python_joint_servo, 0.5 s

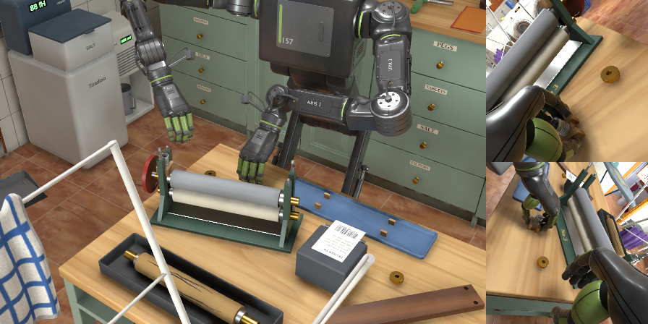R joints 107 66 -120 114 103 -39 -20, 432 -213 117, 0 -1 -100, 50 86 -1, 42, tips 15 18 124, 21 75 125, 4 75 125, -12 76 122, -28 78 109. L joints 73 21 -101 116 29 -83 91, 415 -9 25, 3 1 -100, -98 20 -3, 26, tips 15 -29 123, 21 -70 125, 4 -70 125, -13 -65 122, -28 -67 109. Torso joints 400. Base. Camera 1578 539 1011, -72 -36 -59, -44 90 0
right.servo_j([1.874, 1.144, -2.090, 1.996, 1.795, -0.683, -0.346])
right.gripper.move(0.042)
right.move_thumb(0.015, 0.018, 0.124)
right.move_index(0.021, 0.075, 0.125)
right.move_middle(0.004, 0.075, 0.125)
right.move_ring(-0.012, 0.076, 0.122)
right.move_little(-0.028, 0.078, 0.109)
left.servo_j([1.266, 0.366, -1.754, 2.021, 0.500, -1.446, 1.592])
left.gripper.move(0.026)
left.move_thumb(0.015, -0.029, 0.123)
left.move_index(0.021, -0.070, 0.125)
left.move_middle(0.004, -0.070, 0.125)
left.move_ring(-0.013, -0.065, 0.122)
left.move_little(-0.028, -0.067, 0.109)
torso.move(0.400)
base.move(0.000, 0.000, 0.000)

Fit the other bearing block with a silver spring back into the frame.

right.servo_j([1.875, 1.144, -2.090, 1.997, 1.794, -0.683, -0.346])
right.move_thumb(0.015, 0.019, 0.124)
left.servo_j([1.335, 0.396, -1.705, 2.076, 0.592, -1.445, 1.522])
left.gripper.move(0.011)
left.move_thumb(0.017, -0.052, 0.115)
left.move_index(0.020, -0.055, 0.121)
left.move_middle(0.004, -0.061, 0.123)
left.move_ring(-0.013, -0.064, 0.122)
left.move_little(-0.028, -0.066, 0.109)
